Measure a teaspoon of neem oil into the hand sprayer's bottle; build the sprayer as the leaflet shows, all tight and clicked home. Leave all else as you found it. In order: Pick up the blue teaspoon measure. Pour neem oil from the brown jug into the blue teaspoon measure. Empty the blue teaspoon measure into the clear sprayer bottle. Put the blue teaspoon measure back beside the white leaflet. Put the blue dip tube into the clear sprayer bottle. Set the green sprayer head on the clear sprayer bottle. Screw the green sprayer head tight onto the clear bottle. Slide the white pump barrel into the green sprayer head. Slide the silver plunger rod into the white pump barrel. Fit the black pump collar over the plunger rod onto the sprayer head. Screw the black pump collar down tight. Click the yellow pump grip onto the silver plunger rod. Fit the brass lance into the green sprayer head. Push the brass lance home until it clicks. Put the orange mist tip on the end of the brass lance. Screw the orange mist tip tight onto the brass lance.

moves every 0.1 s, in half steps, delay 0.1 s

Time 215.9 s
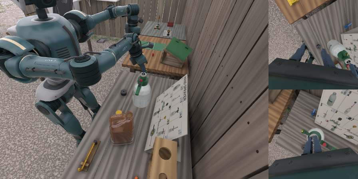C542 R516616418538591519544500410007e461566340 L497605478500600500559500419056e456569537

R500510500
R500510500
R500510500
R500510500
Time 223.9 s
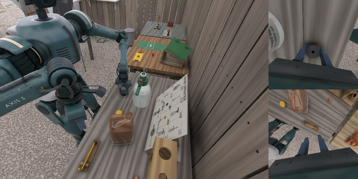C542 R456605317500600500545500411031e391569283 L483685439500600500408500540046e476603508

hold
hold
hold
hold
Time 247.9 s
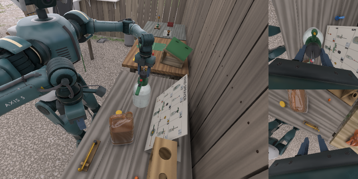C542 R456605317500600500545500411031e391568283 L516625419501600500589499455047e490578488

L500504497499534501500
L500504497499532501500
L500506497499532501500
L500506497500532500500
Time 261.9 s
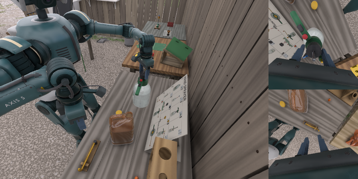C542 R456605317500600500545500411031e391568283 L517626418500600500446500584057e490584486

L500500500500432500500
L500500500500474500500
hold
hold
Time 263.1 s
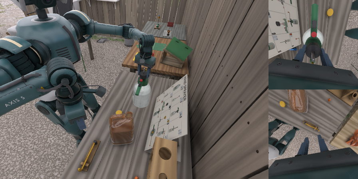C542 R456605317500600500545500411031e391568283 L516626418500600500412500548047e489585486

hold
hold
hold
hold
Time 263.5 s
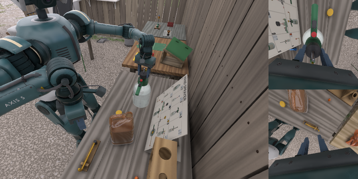C542 R456605317500600500545500411031e391568283 L516626418500600500412500548047e490585486

L503502500500510500500
L503504500500544500500
L501506499500576500500
L501506499499592499500
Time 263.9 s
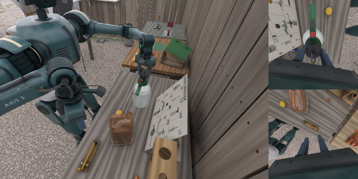C542 R456605317500600500545500411031e391568283 L516626418499600500415500553047e490585486

L503506500499598499500
L503506500499598499500
L503504500499598499500
L504504498497598497500
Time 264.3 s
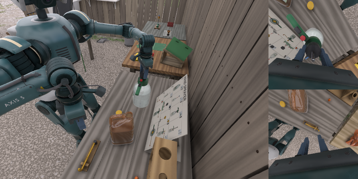C542 R456605317500600500545500411031e391568283 L516626418499600500473499596047e490584486

L503504497497598497500
L503506497497598497500
L503504497497598500500
L503504497497598500500
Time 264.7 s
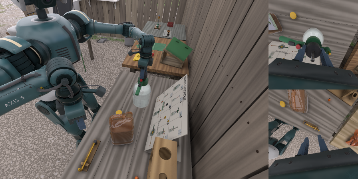C542 R456605317500600500545500411031e391568283 L516626418500600501541499591047e490583486

L503504497497598500500
L500500500500488500500
hold
hold
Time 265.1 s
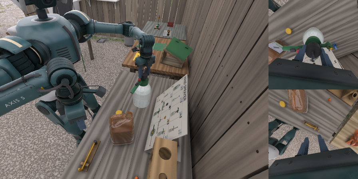C542 R456605317500600500545500411031e391568283 L517626418500600501575500566047e490582487

hold
hold
hold
hold
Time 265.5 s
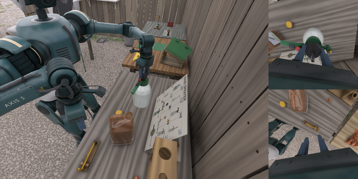C542 R456605317500600500545500411031e391568283 L517626418500600501566500575047e490582487

L500504503501506501500
L500508503501518501500
L500514503501526501500
L500520503500530500500
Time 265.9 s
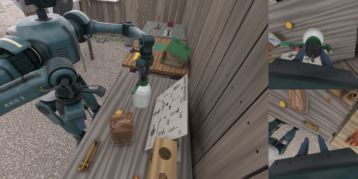C542 R456605317500600500545500411031e391568283 L517626418500600501569500572047e490582486

L500526503500530500500
L500530503501532501500
L500532503503532503500
L500532503503532503500
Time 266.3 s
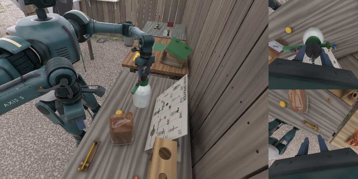C542 R456605317500600500545500411031e391568283 L517626418501600500582499557047e490582487

L500534503503532503500
L500532503501534501500
L500530503501534501500
L500528503501532501500
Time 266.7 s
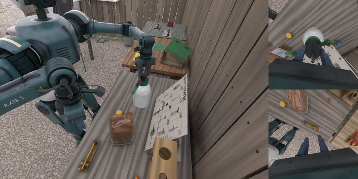C542 R456605317500600500545500411031e391568283 L517627418501600500592499539047e490582487

L500530503501528501500
hold
hold
L500528503503506503500
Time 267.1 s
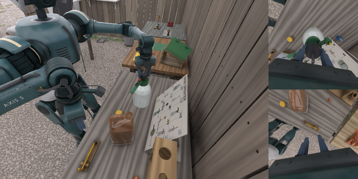C542 R456605317500600500545500411031e391568283 L517627418501600500597499525047e490582487

hold
hold
hold
L500526503503514503500
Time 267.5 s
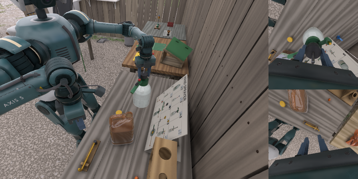C542 R456605317500600500545500411031e391568283 L517628418501600500597499525047e490582487

L500522503503540503500
L499516501501566501500
L499514501501576501500
L499512501501576501500
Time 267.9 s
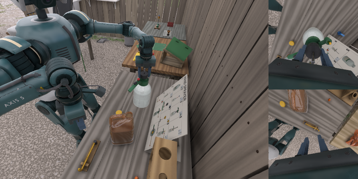C542 R456605317500600500545500411031e391568283 L517628418501600501600499502047e490582487

L499512501501576501500
L499512501501576501500
L499512501501576501500
L499512501501576501500
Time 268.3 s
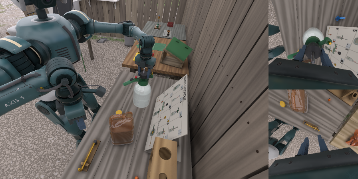C542 R456605317500600500545500411031e391568283 L517628418501600501587500451047e490581487

L499512501501576501500
L500512500501578501500
L500510500501578501500
L497512500501576501500
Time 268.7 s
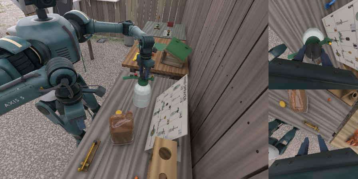C542 R456605317500600500545500411031e391568283 L517628418501600501552500414047e490580487

L497512500501576501500
L499512501501576501500
L500512500501576501500
L500512500501576501500
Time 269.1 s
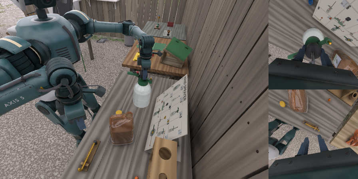C542 R456605317500600500545500411031e391568283 L517628418501600501502501400047e490580487

L497512500501578501500
L497512500501568501500
L499512501501542501500
hold
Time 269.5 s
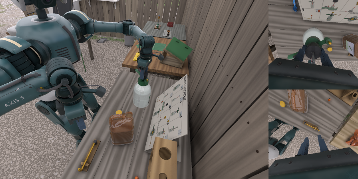C542 R456605317500600500545500411031e391568283 L517628418501600501453501412047e490579487

hold
hold
hold
hold
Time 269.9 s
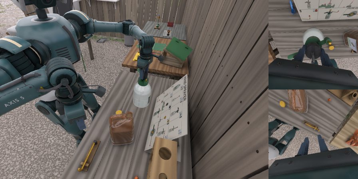C542 R456605317500600500545500411031e391568283 L517628418501600501448501414047e490579487

hold
hold
L500502500500500500510
L500504500500502500503
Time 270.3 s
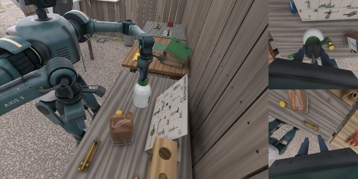C542 R456605317500600500545500411031e391568283 L517628418501600501448501414047e490579487

L500508500501504501517
hold
L499500499
L500496500
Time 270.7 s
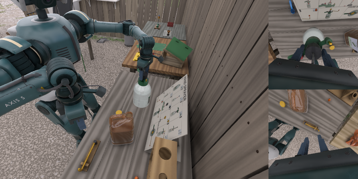C542 R456605317500600500545500411031e391568283 L517629418500600501447501415063e490580487

L500492500
L500482500
L500468500
L497448497
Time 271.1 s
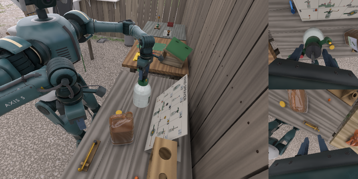C542 R456605317500600500545500411031e391568283 L517627418500600501447501415065e490579487

L496432496500502500500
L482426487499506499500
L464428475496510496497
L440450459494518492500e501468487
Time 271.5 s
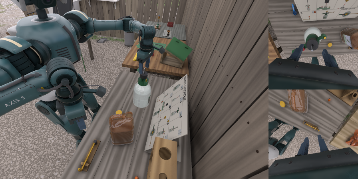C542 R456605317500600500545500411031e391568283 L515614417501600501446501416065e490573486

L423476445493524490500e502478480
L411510434491528489500e503498476
L411542434488528489500
L418576441487528491500
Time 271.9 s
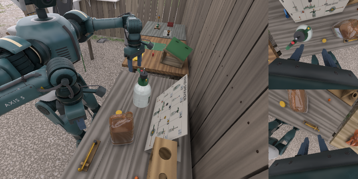C542 R456605317500600500545500411031e391568283 L501608406508600495433501426062e491568482

L431596450487528491500
L443614458486530492500
L453622465486530492500
L465626473486528492500
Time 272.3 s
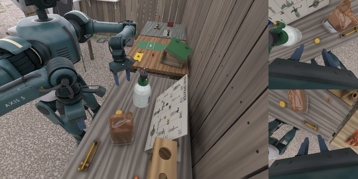C542 R456605317500600500545500411031e391568283 L486626395513598483419500441062e491579477

L474624478484528494500
L480620484486526495500
L485614486486524495500
L490600491488522495500
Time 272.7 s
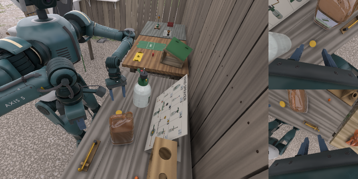C542 R456605317500600500545500411031e391568283 L479652390513595471409499459062e489594478

L494584495490518496500
L497558497491512498500
L500540500494508497500
L501520501
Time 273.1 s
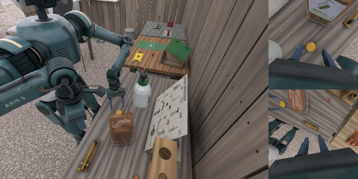C542 R456605317500600500545500411031e391568283 L477670388510592463404499471062e486603480

L500508500
hold
hold
hold
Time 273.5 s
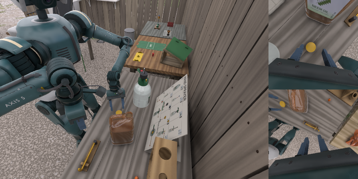C542 R456605317500600500545500411031e391568283 L477672388511592462404500473062e485605480

hold
hold
hold
L503506500
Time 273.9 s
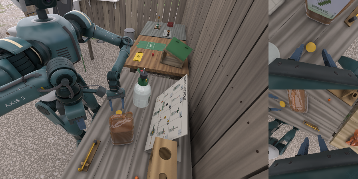C542 R456605317500600500545500411031e391568283 L477672388511592462404500473062e485605480

L506514497
L507524495499498501500
L510530493
L508532494
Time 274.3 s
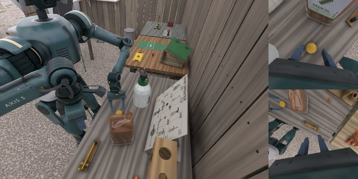C542 R456605317500600500545500411031e391568283 L478675387511592461404500473062e485606480

L504530496499498499500
L501528499
L500526500
L501520501
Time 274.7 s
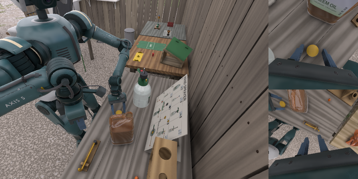C542 R456605317500600500545500411031e391568283 L479681386511591461404499471062e483609479

L500512500
hold
L500502500
L500500500500500500460
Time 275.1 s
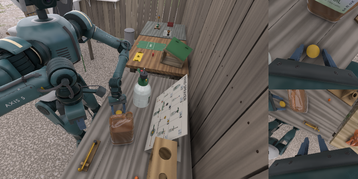C542 R456605317500600500545500411031e391568283 L479684386511591461404500471062e483610478

L500500500500500500460
L500500500500500500460
L500500500500500500460
L500500500500500500460
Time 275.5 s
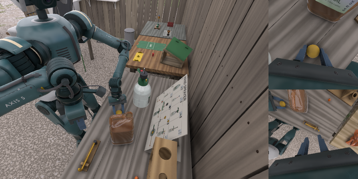C542 R456605317500600500545500411031e391568283 L479684386511591461404500471041e483610478

hold
hold
hold
hold
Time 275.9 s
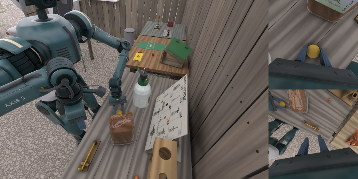C542 R456605317500600500545500411031e391568283 L479684386511591461404500471040e483610478

hold
L500494500
L500484500
L501464501
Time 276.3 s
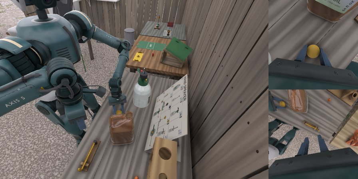C542 R456605317500600500545500411031e391568283 L479684386511591461404500472040e483610478

L503442503
L507416504501496501500
L513396507501492501500
L523380513500490500500
